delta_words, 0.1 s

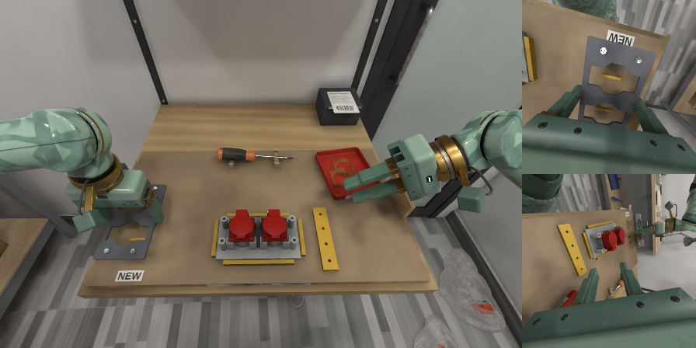R 167 343 250, -82 57 -1, -57 -82 -2, 39. L -255 421 241, -1 100 0, -100 -1 -1, 91. Base. Head 0 50. Camera 499, 0 77 64, 100 0 0

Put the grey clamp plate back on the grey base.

R right 0 tipaway 0 L right 11 up 7 near 1 close 8 B500500500
